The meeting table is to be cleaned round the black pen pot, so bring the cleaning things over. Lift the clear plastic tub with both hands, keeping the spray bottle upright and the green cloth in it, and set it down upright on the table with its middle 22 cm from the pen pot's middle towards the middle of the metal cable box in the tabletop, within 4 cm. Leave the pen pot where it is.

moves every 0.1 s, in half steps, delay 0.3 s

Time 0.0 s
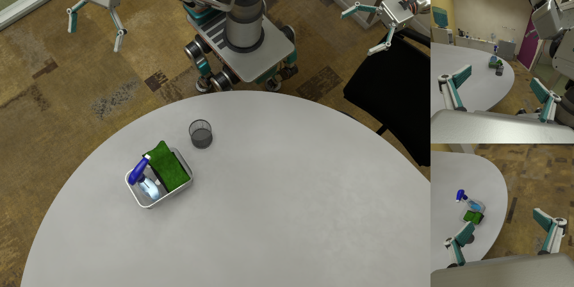C570 R399755422469573439410498543144e491694420 L599783442411507456456501590144e645815546

hold
R499498494 L498500496500498500500
R494494483500504500492 L495502487502496498492
R489492458498508500500 L488508468506490497500
R484490432496514500477 L479516443511482495470
R487500404494518499500 L468528418515474492500
R494514382494524499462 L460538398517468490460
R507538376494526499500 L457548388519464490473
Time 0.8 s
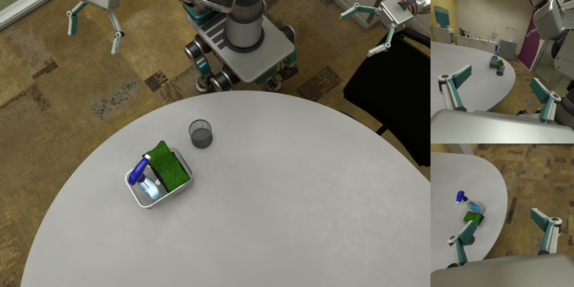C570 R398754420468573440411498545136e492697418 L599783440412508454454500589144e645815545

R519558379492526499460 L455556386519462490461e464510445
R529576391492526499500 L457560388519462490500
R538588404492524499467 L458562394518462488469
R544600415492524499500 L462562399517464490500
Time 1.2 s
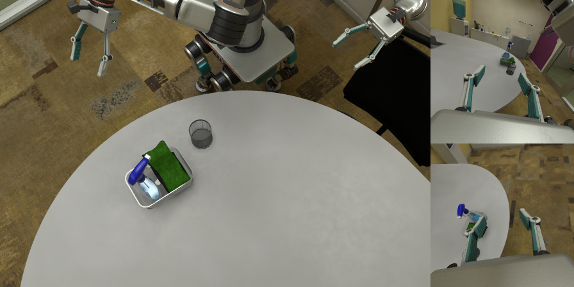C570 R397755404462572442416500555088e499719405 L593788427419516443442495581089e642816538

R547608425492522499481 L465564403517466490483
R546612433492522499500 L467564407517468490500
R548614439492520499500 L466564411517468490500e445502439
R537594456494516499500 L474550430513474492500e466490452
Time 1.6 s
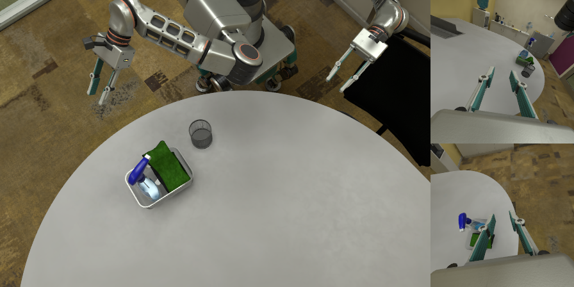C570 R402770384453570447427503568039e508757400 L585800406436529429424490565042e636817528

R523558477 L483530460e505472474
R509522493 Le543450493
L500502498500496498500e560440501
Le560434501
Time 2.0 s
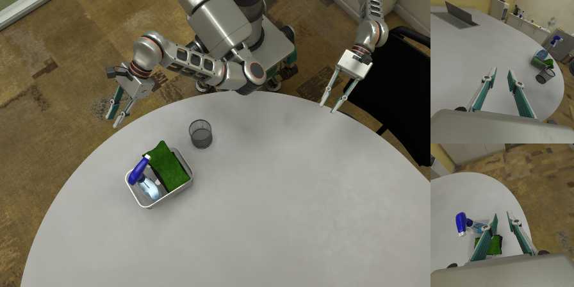C570 R410789373446568450436506577027e513794411 L579810391450539423414489550031e628816518

Le557430499
Le553426498
Le547422496
Le541420495
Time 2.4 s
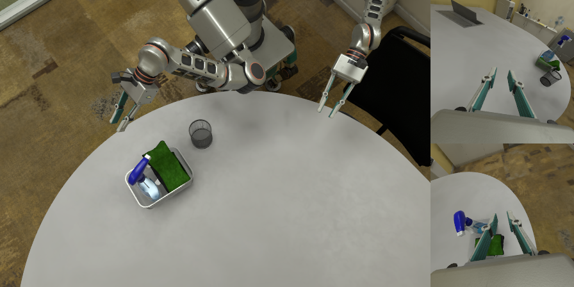C570 R411791372446568451437506578027e513798414 L578812389454541421412490546031e636807517

Le533422492
Re478526501 Le523442495
Re453552502
Re433572504
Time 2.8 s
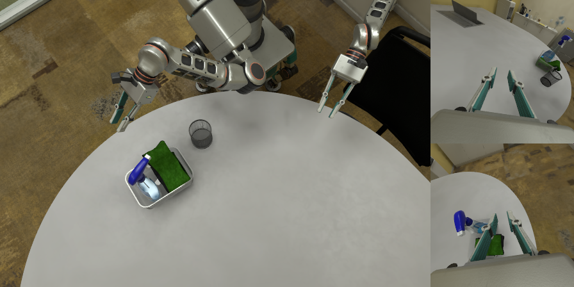C570 R411791372446568450437506578027e513798414 L578812389454541421412490546031e644794516

Re425572505 L500500500
Re421568505
Re419562506
Re416556508
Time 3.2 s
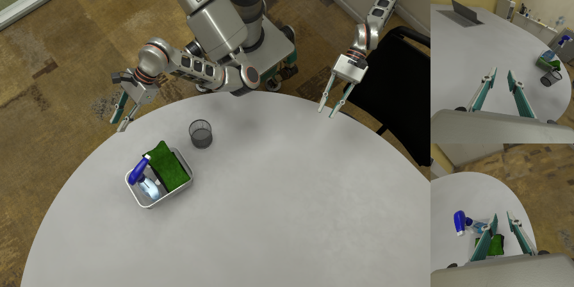C570 R411791372445568451437506578027e508805414 L579812389454541421412490546031e647787516

R505512495500502500500e427556521 L497504492502498500500
R518548482498508498500e435582559 L488524466506488497500
R532588470496514498500e434604597 L477544439513478493500
R539620462496516498500 L469558420517470492500e425506420
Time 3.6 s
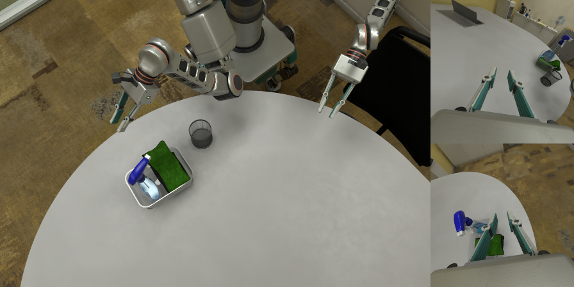C570 R411791372445568451438506578027e494817416 L579812389454541421412490546031e647787516

R538628466496512500500 L470556416517468490500e415502417
R531620478 L475550420513472492500e414500425
R524604487498502498500 L478542431509480493500
R513578493e443534572 L482530446
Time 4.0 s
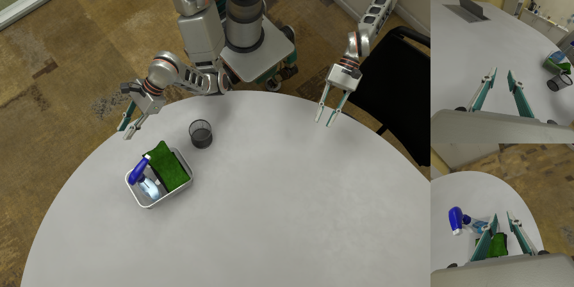C570 R416803368442567454443507582027e482832429 L576818381462547420408489537031e639788508

R508552497e452520547 L488520464
L494510481
R502510500
L500502498
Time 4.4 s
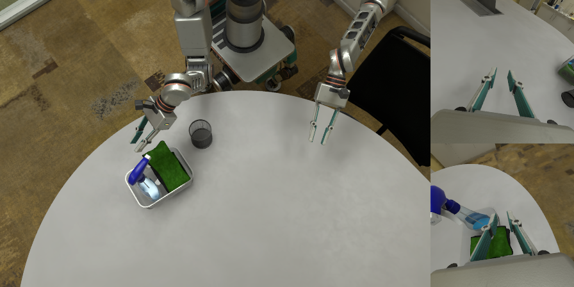C570 R420822365441567455446508584027e470843446 L572825368475553419403491525031e626788497

hold
hold
Re486500502
Re449500504 L500500500
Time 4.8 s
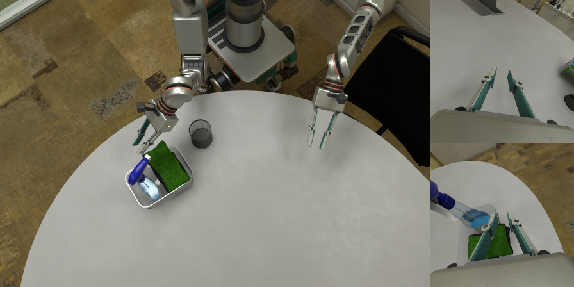C570 R421825365441567455446509584027e466844450 L571826366475553419403491524031e623788495

Re409498505
Re383492504
R498500500e375484501
Re375474499
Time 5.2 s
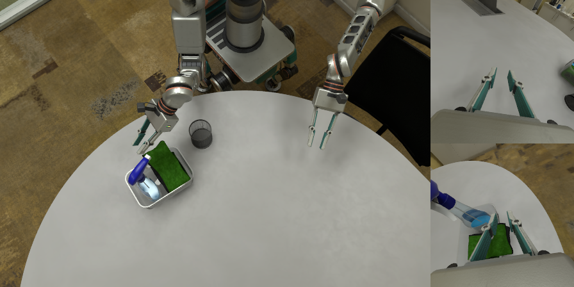C570 R421825365441567455446509584027e463844450 L571827366475553419403491524031e623788495

Re377464497
Re380456494
Re384448492
Re406452491
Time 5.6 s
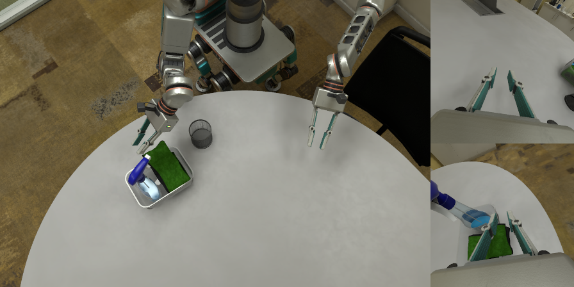C570 R421825365441567455446509584027e443842450 L571827366475553419403491524031e624788495

hold
hold
hold
R500500498
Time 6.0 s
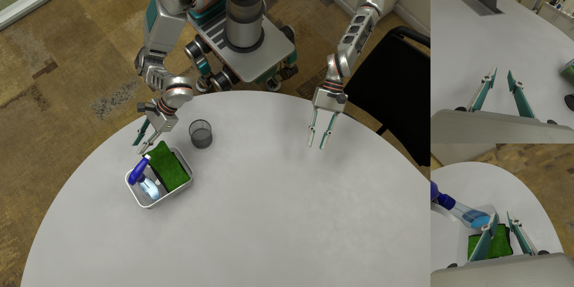C570 R420825365441567455446509584027e423834449 L571827366475553419403491524031e624788495

hold
hold
R499502490
R497506475e507500489
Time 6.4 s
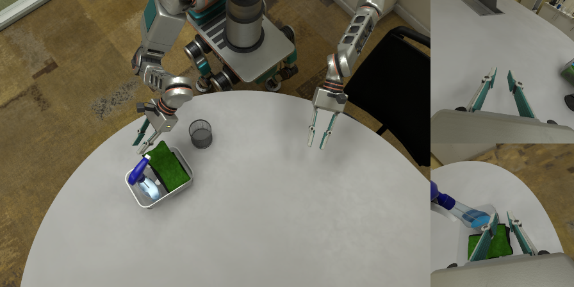C570 R420825365441567455446509584027e421833449 L571827366475553419403491524031e623788495

R486516452e522504483 L500502500
R476528435500502500500e532510482 L500504500
R468552432e535516496 L500506500
R464572443498502500500e533522512 L500506500
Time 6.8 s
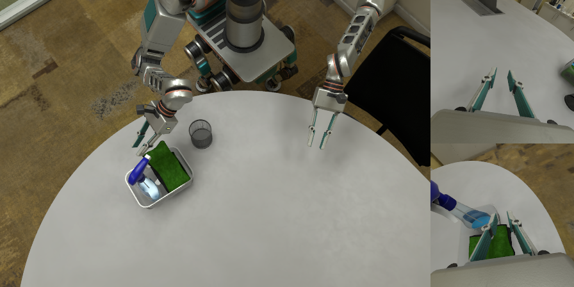C570 R420825362441567455446509584027e421832448 L571826366475553419403491524031e623788495

R470582464e531528528
R480574480e526526533 L500502500
R491560491e519520530
R496544498 L500500500
